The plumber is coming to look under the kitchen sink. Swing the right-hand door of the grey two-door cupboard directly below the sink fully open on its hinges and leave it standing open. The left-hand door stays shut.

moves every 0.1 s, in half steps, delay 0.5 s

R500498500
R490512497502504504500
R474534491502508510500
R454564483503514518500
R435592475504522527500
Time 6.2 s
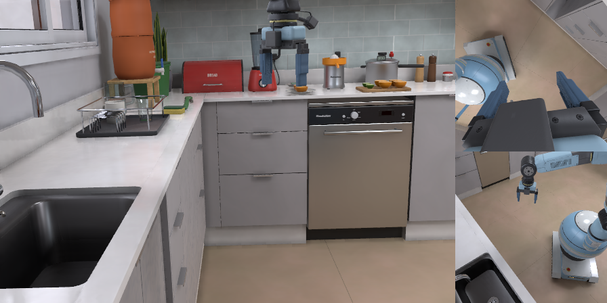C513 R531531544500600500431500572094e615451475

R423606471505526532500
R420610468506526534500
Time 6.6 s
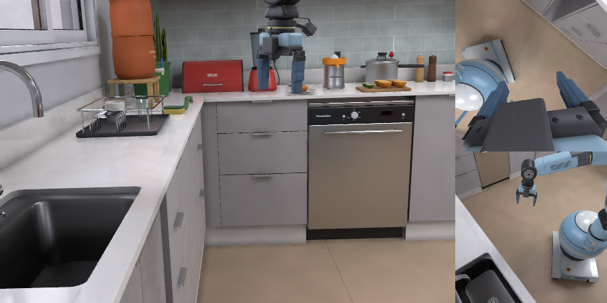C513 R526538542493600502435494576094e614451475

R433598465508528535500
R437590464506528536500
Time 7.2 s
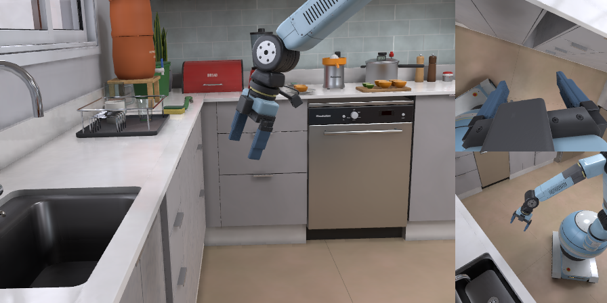C513 R502572533462591515466471589094e603455476

R471546460512526536500
R475540458512526536500
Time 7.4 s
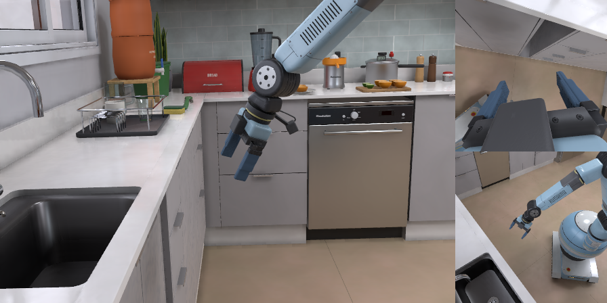C513 R496581529452585521479466591094e598458476

R477534458515526535500
R481530456516526537500
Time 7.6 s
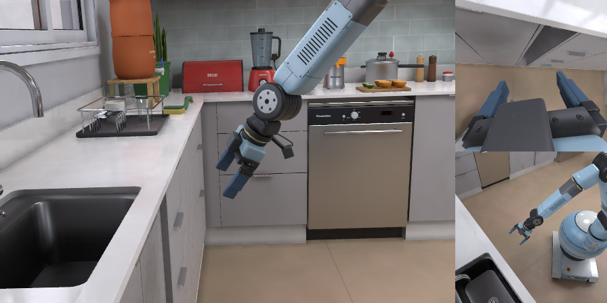C513 R491588525444578529492461592094e591461474

R484526453516526537500
R487522453518528538500
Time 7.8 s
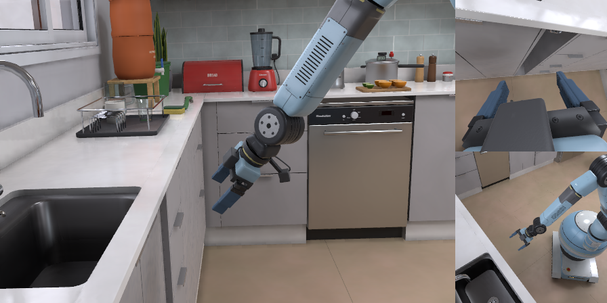C513 R487593521438569537506457590094e585464471

R487520450521528538500
R489516447522528539500e418580443
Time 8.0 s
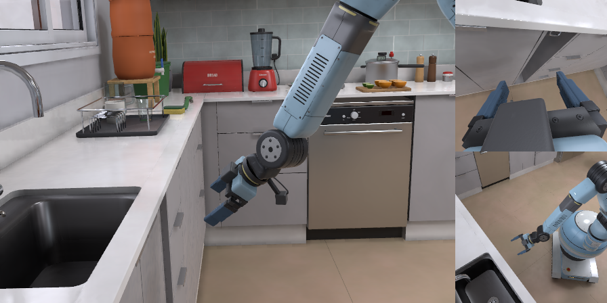C513 R485597517434559547521454587094e578468468

R491512448523528542500e420586442
R490508446524526543500e425590441
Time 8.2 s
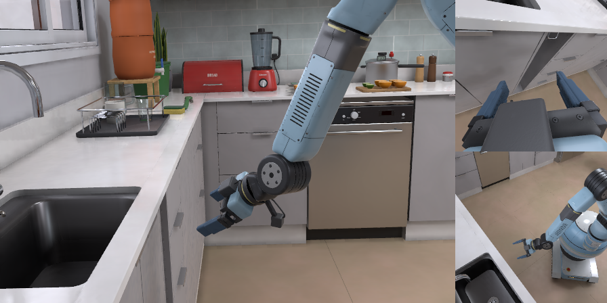C513 R483600512432547556535453581094e570473463

R488504446524524543500
R486500447524524543500
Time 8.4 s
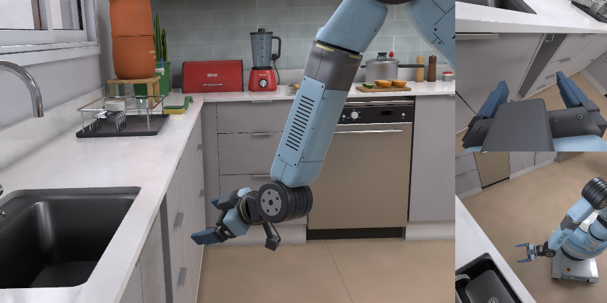C513 R482603506433533566549453573094e562480457

R485496449523522542500
R485494452519518539500
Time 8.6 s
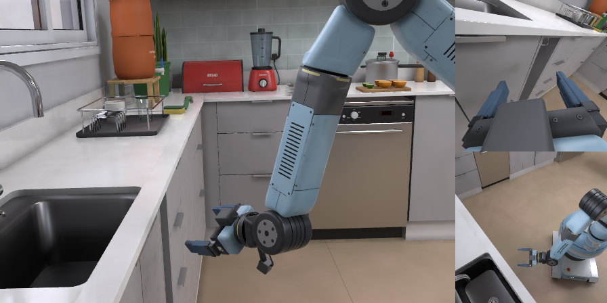C513 R481604501436518575563456564094e553488451

R486492460518514535500
R485492467514512527500
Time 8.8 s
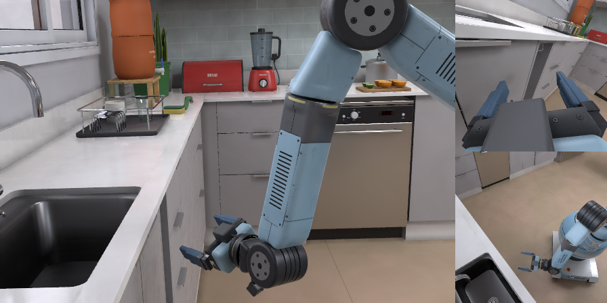C513 R480605495442501581574461554094e546497445

R489492478509510520500e488540461
R493492486507506514500e495528459
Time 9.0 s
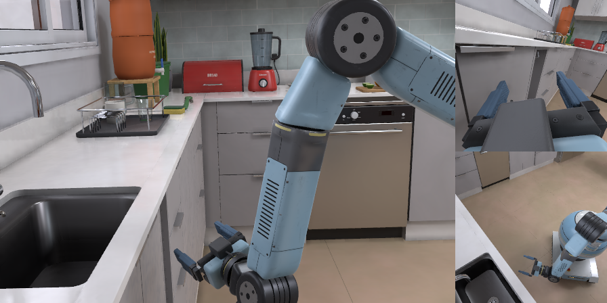C513 R478605489449486585584469545094e541507439

R496494492504502508500e497516472
hold
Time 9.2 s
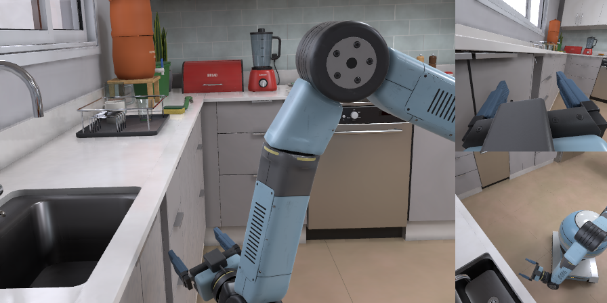C513 R477604485457475586590478538094e538514434

hold
hold
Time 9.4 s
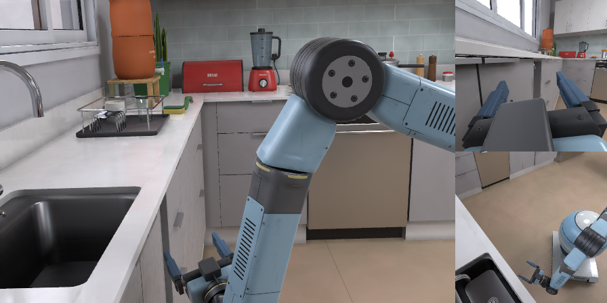C513 R475604482462468587593483534094e536518431

hold
hold
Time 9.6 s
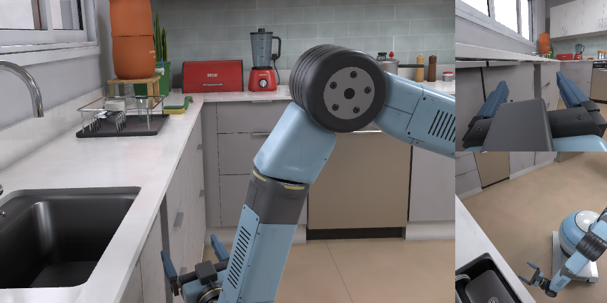C513 R475604481464465587593486533094e536520427

R500496503
R500494503
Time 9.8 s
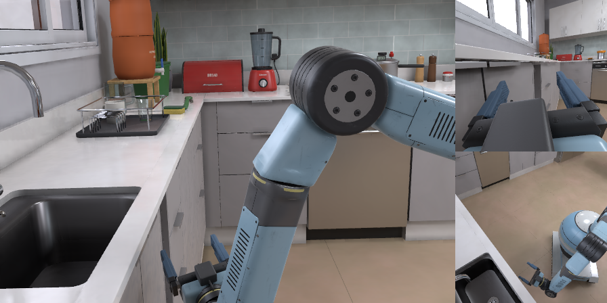C513 R475604481464465587593486533094e536520427

hold
hold
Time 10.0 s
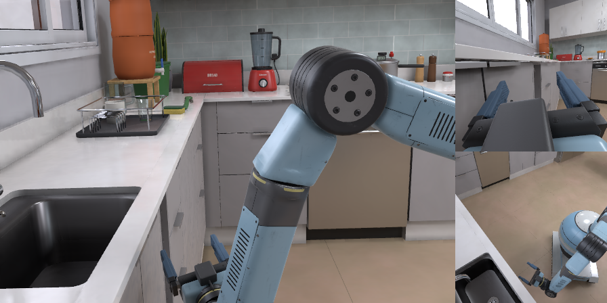C513 R475604481464465587593486533094e536520427

R499498502500502500500
R486496507503506503500e496516483
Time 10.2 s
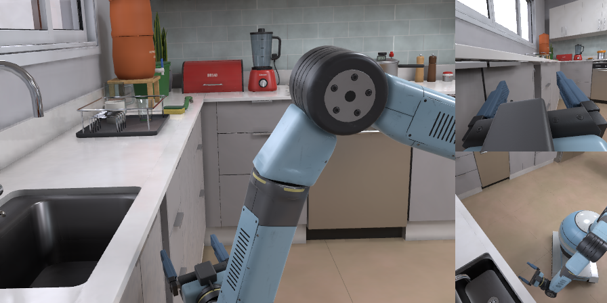C513 R475603481464465587593486533094e536520427

R476496514505510504500e493528471
R469492516505514507500e491532482
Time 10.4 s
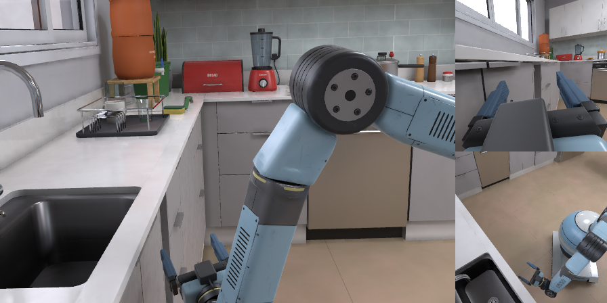C513 R475603481464465587593486533094e536519427

R472488518505516507500e488530498
R478484518505514507500e491526498
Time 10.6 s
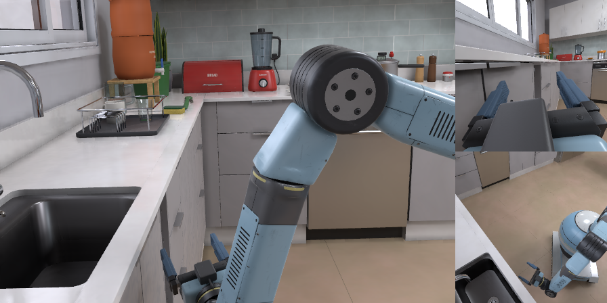C513 R475603482465465587594486532094e536520427

R483484514503512505500e495520491
R490480510502508504500e500508487
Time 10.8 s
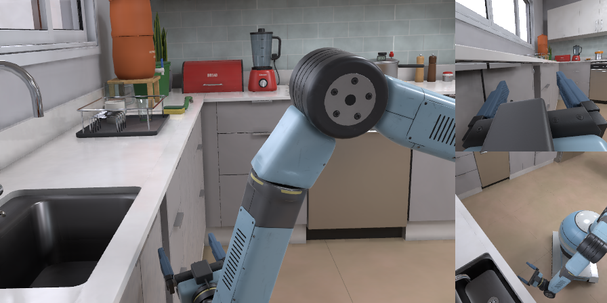C513 R472603483468463587595487529094e535522424

R495474509e504494485
R499474507
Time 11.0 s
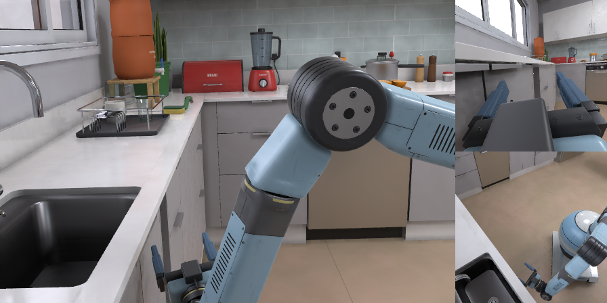C513 R469602485475461589597489523094e534526424

R502478504
R507488504500498500500
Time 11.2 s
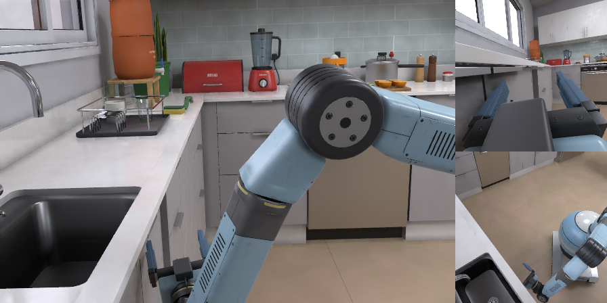C513 R467601486479459589598491518094e533528423

R513494503500496500500
R519496505500492500500
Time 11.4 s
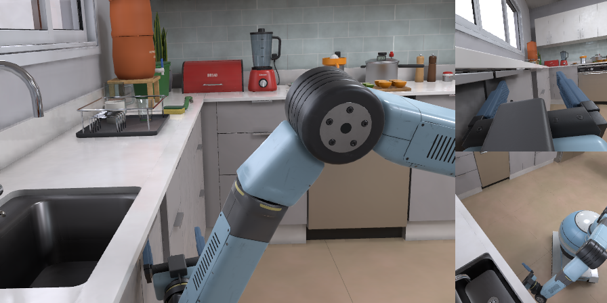C513 R466598487481459589598492517094e534527422

R525496508500488500500
R538498510497482500500
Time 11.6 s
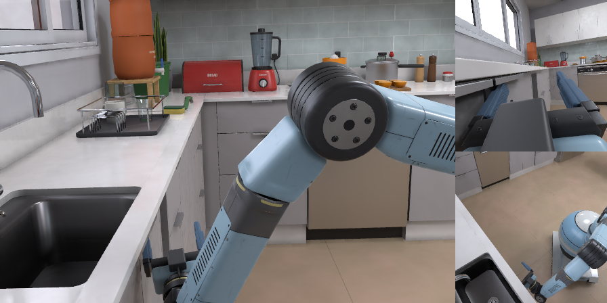C513 R466596488481459589598491517094e535526422

R550498512492478501500
R561500514483476502500
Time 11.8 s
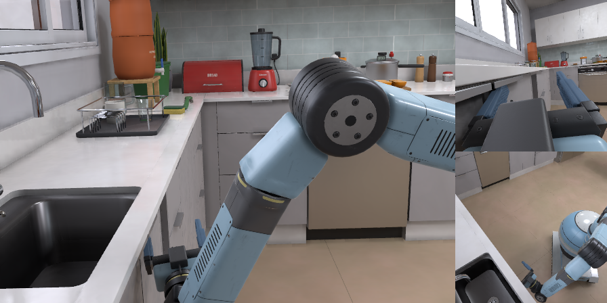C513 R467596488480459589598491518094e535525421

R568500515476476501500
R573500518471476497500
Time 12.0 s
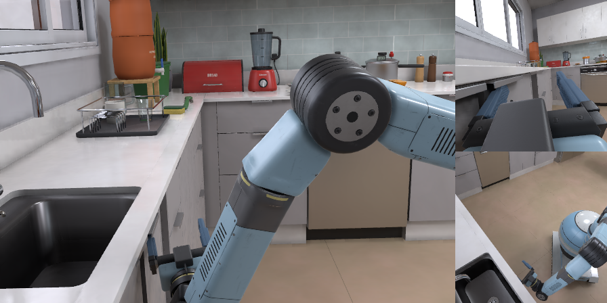C513 R469596488476459588597491522094e536523421

R572500523468478495500
R569500536471478492500e537428543
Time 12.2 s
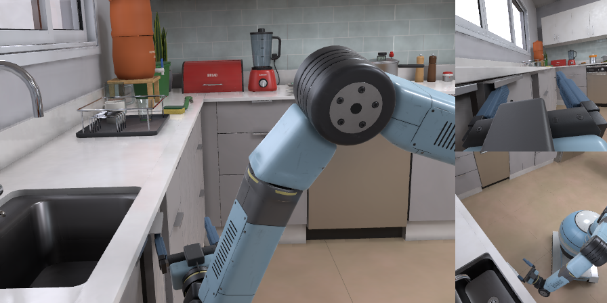C513 R474596490469461587595491530094e538518421

R566498549476474491500e531438554
R560498559487468494500e518460556
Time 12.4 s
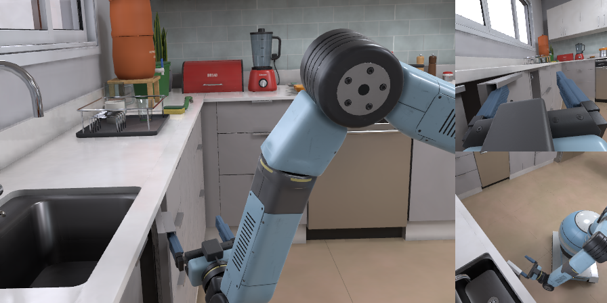C513 R481596491461468586592494539094e541511422

R552496566494466498500e504484558
R544496570498464499500e494500565
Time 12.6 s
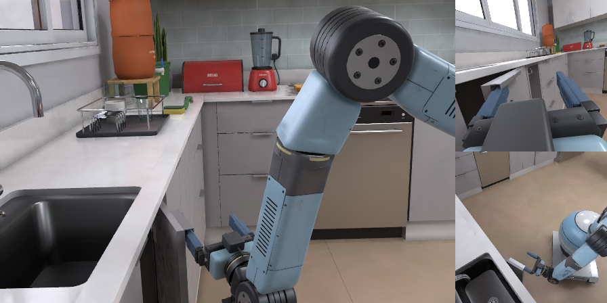C513 R489597493453479586588497547094e545503425

R538496573500462500500
R534496575499462502500
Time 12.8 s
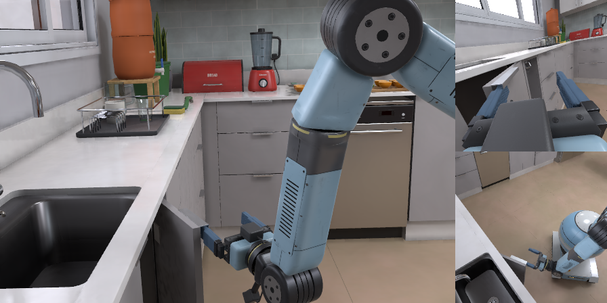C513 R496597498445488583583499556094e548496430

R529496575499464502500
R523496579502464501500
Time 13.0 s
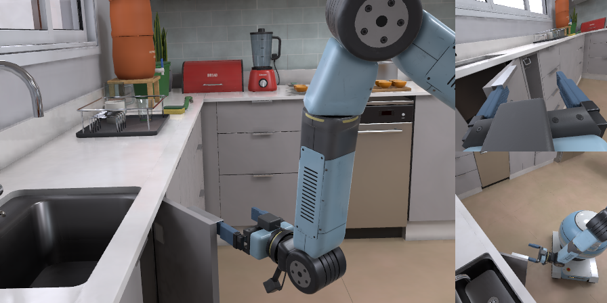C513 R501597504435491575575500566094e549494436

R516496581502462501500e493528603
R512496583499462502500e498528607
